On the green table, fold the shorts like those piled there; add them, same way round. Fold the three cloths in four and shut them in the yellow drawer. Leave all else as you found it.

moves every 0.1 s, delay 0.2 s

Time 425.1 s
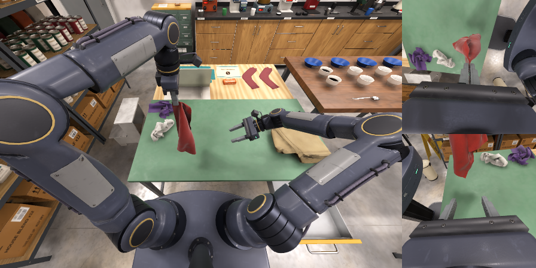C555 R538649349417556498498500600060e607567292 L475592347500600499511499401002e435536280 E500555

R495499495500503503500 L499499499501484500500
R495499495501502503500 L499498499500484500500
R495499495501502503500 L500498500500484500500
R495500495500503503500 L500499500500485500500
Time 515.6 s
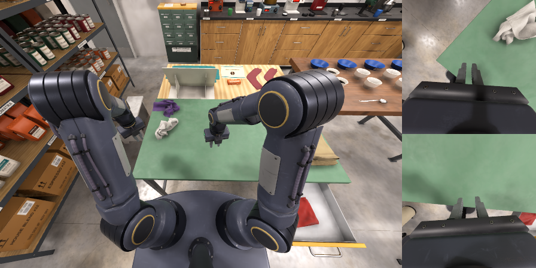C555 R517657339500600500598500518028e538540290 L416657348501600500575500566012e441544297 E500555

R471511516508488507500
R472510516509488507500
R472509515509488507500
R471509515509488507500
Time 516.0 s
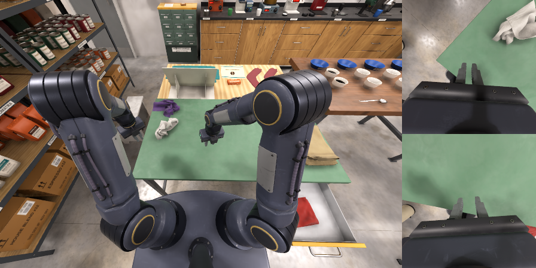C555 R509660344493599508595505530028e537542294 L416657348501600500575500566012e442544297 E500555

R472509515509488507500
R472510514509488507500
R472509514508488507500
R472509514508488507500
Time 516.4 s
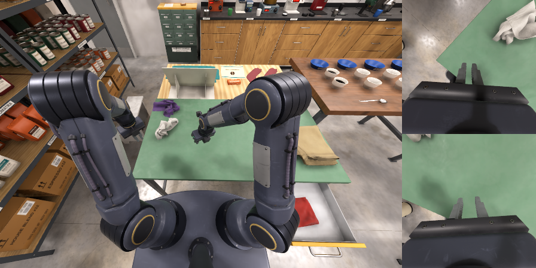C555 R494666352479596520586509550028e535548302 L416657348501600500575500566012e442544297 E500555

R471509515509488507500
R472509514509489507500
R472509514508490506500
R473511514507491506500
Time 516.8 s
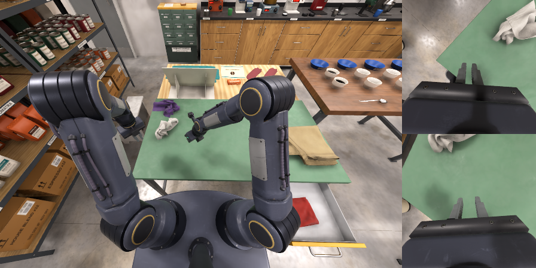C555 R483670357467591525576510564028e535553309 L416657347500600500575500566012e441544297 E500555

R474512514507493505500
R476513514506494505500
R475513514506494504500
R476512514506495504500
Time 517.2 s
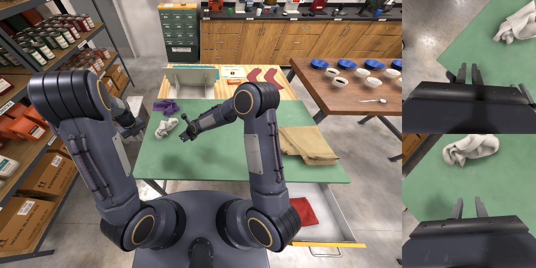C555 R469675365455584530565507576028e534565319 L416657347500600500575500566012e441544297 E500555

R476512513505495504500
R475513514505495504497
R476513514506495504500
R476513514506495505500
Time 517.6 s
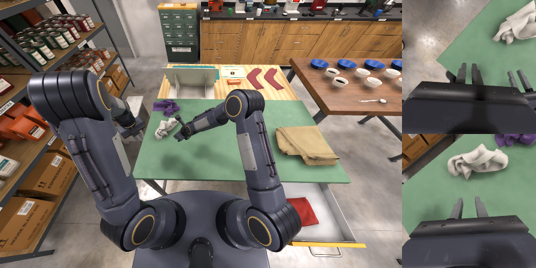C555 R458682372448579533558505581028e531577325 L416657347501600500575500566012e442544297 E500555

R476512513506495505500
R478511512505495504500
R486507507
hold
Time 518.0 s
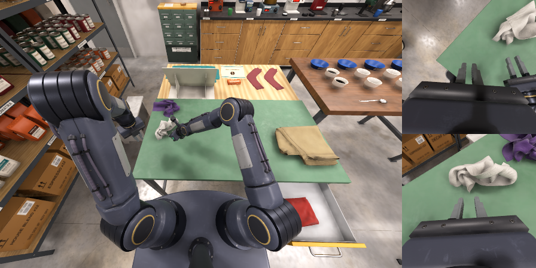C555 R447688378440572535551501586025e529590331 L416657347501600500575500566012e442544297 E500555

hold
hold
R501499500
hold
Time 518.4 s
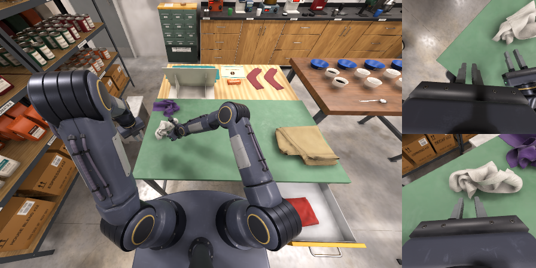C555 R445689379439571535550500587025e529592331 L416657347501600500575500566012e442544297 E500555

R501500499501500501497
R500502499
R499504500501500501500
R498504501501500501497
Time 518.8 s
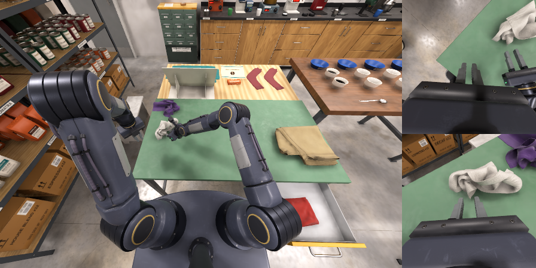C555 R445689379438570535550500587024e529592331 L416657347501600500575500566012e442544297 E500555

R499504501501500501500
R499504500501500501500
R499504500
R499503500501500501497
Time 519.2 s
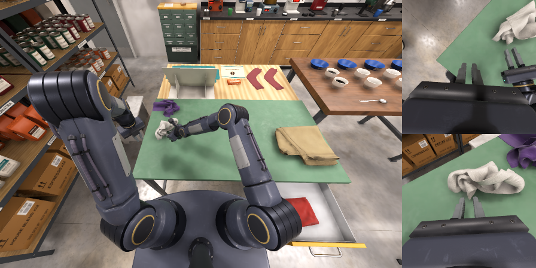C555 R444692380437569536550500587020e529595332 L416657347501600500575500566012e442544297 E500555

R498504500501500502500
R498504500
R499504501501500501500
R499503501501500501500
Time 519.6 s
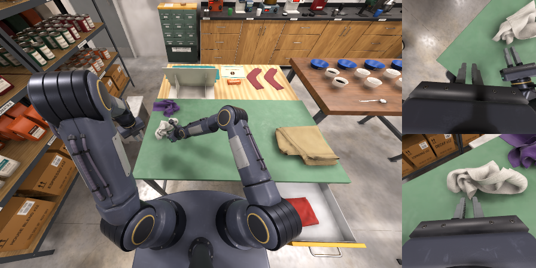C555 R442694380436568537550500587017e529599333 L416657347501600500575500566012e442544297 E500555

R498503501
R497502501
R496501501
R496501501
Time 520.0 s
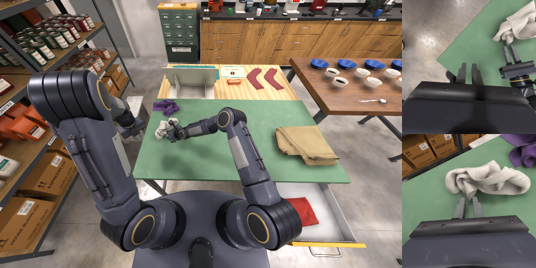C555 R441696381435567537550500587017e528602333 L416657347501600500575500566012e442544297 E500555

R496500502
R496500502
R497499501
R497499501
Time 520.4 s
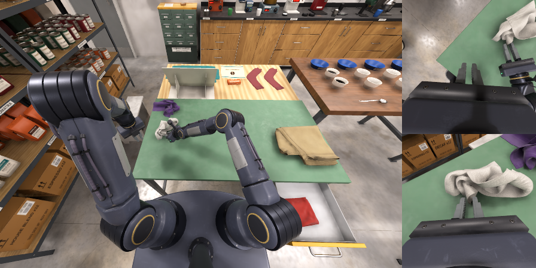C555 R439697382435567537550500587017e527603333 L416657347501600500575500566012e442544297 E500555

R497499501
R497499501
R498499501
hold
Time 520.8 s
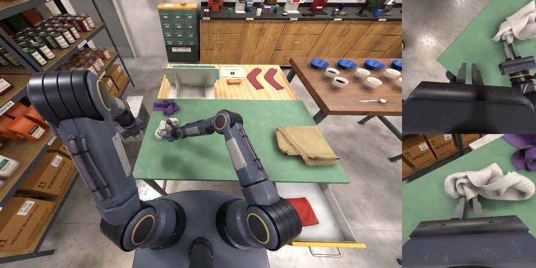C555 R438696383435567537549500587017e526604333 L416657347501600500575500566012e442544297 E500555

hold
R501499499500500500496
R500499500
R498499500500500501483
hold
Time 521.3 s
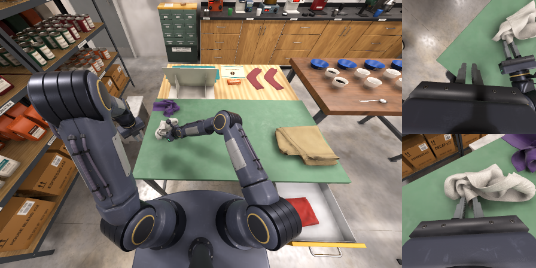C555 R437697384435567537550500587017e526605333 L416657347501600500575500566012e442544297 E500555

R501499499500500500500
R501498499
hold
hold
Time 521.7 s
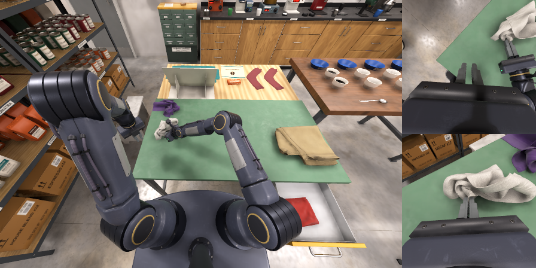C555 R437697384435567537549500587002e526605333 L416657347501600500575500566012e442544297 E500555

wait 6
R505485497499499498500 L501496496500507500500
R509471496498499496500 L501493493500513500500
R511465495497499494500 L501491491500515500500
R511467494497498494500 L501492491500516501500
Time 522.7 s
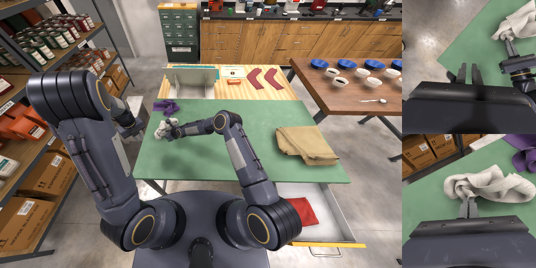C555 R437694383436567536549500587002e526603332 L416656347501600500577500563012e441543296 E500555

R511467495497498495500 L501492492500516501500
R511468496497499495500 L502492493501516500500
R513471495497498495500 L503494494503514498500
R516474494498497495500 L504496496505513496503
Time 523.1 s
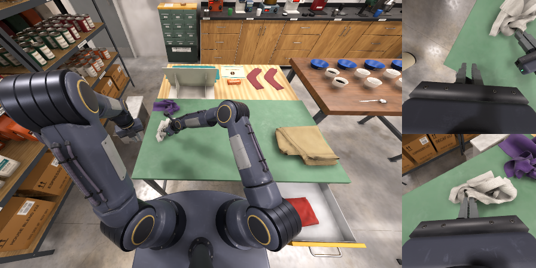C555 R442678382441575531547500588002e528584328 L416653343500600500591500540012e437540289 E500555

R518475493498497495500 L506497497507513495500
R518476493498497496500 L506498497507512494505
R518476493498497496500 L506498497507512494500
R518477494499497496500 L507497498508512495504
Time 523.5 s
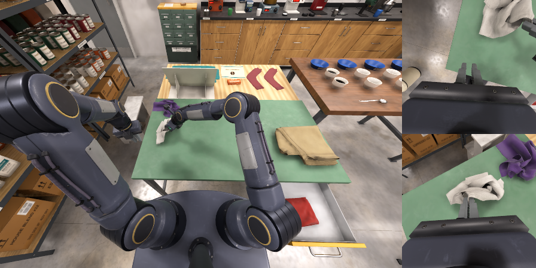C555 R449666379446580527544499590002e534574325 L417652342507599508598492520012e431538283 E500555

R518476494499497495500 L507497498508512495500
R518476493498497495500 L506497497507512494500
R518476493498496496500 L506497497507512494500
R519476494498496496500 L507497497508512494503
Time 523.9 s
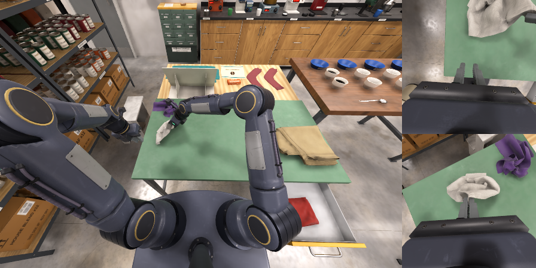C555 R457656377451584523540499592002e540566321 L420651342517597517598482501018e425538278 E500555

R519475494498497496500 L507497497508513494500
R518476493498497495500 L507497497507513495500
R519476493498497495500 L507497496507513495500
R518476493499497496500 L507497496508512494503
